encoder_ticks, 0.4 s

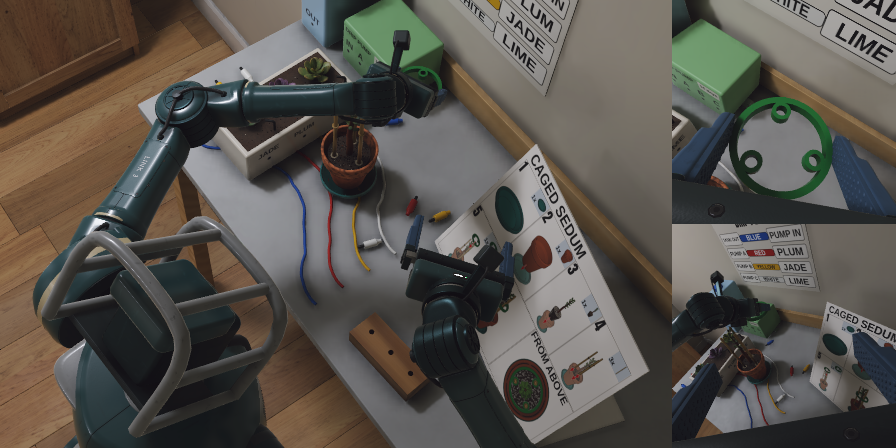R joints 92 44 -34 121 -101 87 44, 431 -119 496, 74 55 -40, 55 -83 -11, 110. L joints 92 30 -77 78 -135 81 63, 689 210 284, 72 23 -65, 30 -95 0, 80. Torso joints 377. Base. Camera -122 -465 1623, 34 36 -87, 76 -65 2
3095,2546,1661,3423,894,3039,2548,110,3098,2387,1169,2930,512,2975,2763,80,377,0,0,2048

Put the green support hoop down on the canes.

3099,2544,1660,3420,895,3041,2547,110,3122,2562,1187,3166,570,3054,2797,69,376,0,0,2048
